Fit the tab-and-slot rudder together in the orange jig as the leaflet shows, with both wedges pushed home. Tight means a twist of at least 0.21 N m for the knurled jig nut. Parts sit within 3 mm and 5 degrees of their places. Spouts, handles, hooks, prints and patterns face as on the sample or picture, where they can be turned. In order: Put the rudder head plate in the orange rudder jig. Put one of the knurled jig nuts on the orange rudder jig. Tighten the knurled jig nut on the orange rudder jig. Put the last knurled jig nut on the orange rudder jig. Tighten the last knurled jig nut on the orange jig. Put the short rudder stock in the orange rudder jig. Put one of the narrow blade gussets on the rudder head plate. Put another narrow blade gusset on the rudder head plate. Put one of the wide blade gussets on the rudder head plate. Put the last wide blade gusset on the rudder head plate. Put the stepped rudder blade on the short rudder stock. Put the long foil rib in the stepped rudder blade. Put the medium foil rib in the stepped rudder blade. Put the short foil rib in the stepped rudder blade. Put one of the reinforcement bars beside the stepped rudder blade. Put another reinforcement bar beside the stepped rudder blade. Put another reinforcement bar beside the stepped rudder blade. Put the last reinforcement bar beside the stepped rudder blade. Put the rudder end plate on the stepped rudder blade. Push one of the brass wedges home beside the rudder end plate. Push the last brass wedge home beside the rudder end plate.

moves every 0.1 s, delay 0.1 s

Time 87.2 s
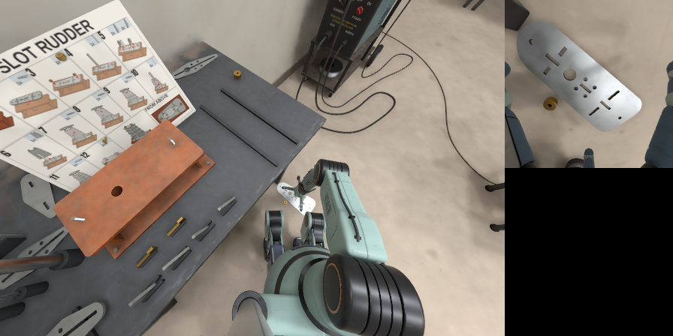C569 R580795316503600507592500460142t500391627i595555629m404555628e572646299

R494498509506496501500
R496498505504496499500
R499498504504496497500
R502498503503496495500
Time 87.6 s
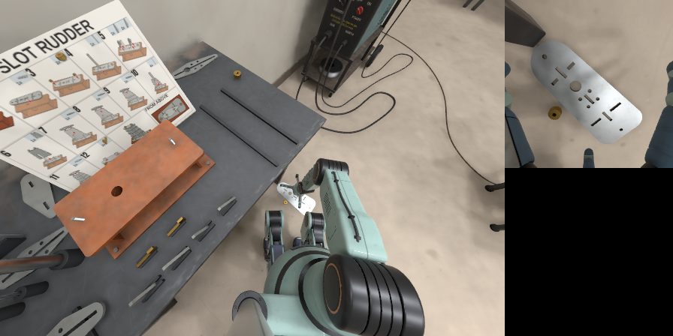C569 R577794320502599516594504465142t500391627i595555629m404555628e571645300

R504498501503496494500
R506498499502496493500
R508498498501497493500
R510497496499497492500
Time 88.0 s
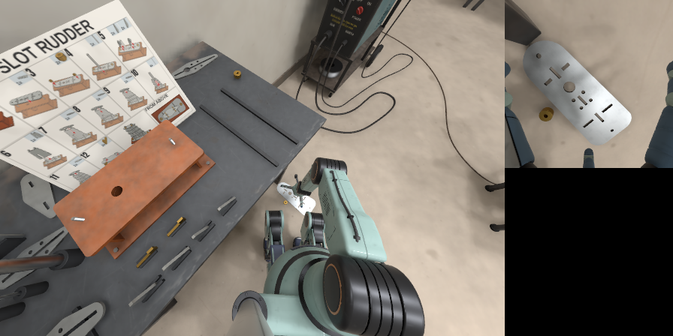C569 R580793320510597520596496471142t500391627i595555629m404555628e569645301

R511497494498496491500
R512497491497496490500
R513496488496497489500
R513495485494497490500
